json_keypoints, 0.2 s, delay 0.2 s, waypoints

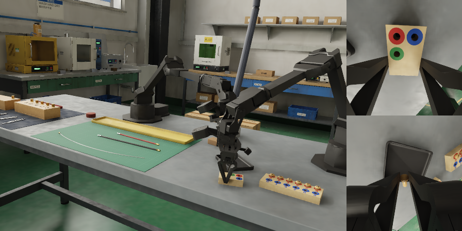R 295 127 890, 21 32 -92, 36 85 38, 13. L 461 195 838, 1 -4 -100, 93 36 0, 44. Camera 1227 511 1201, -81 -54 -23, -57 82 6
{"right": {"points": [269.0, 89.5, 1001.3, 288.8, 113.2, 884.2, 300.8, 141.5, 896.6]}, "left": {"points": [459.5, 199.5, 957.4, 491.0, 206.5, 837.5, 431.4, 183.6, 837.5]}}

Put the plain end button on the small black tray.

{"right": {"points": [268.6, 90.0, 998.4, 289.2, 116.7, 882.6, 298.0, 137.0, 891.3]}, "left": {"points": [459.5, 199.6, 957.5, 486.3, 205.1, 837.5, 435.9, 185.4, 837.6]}}
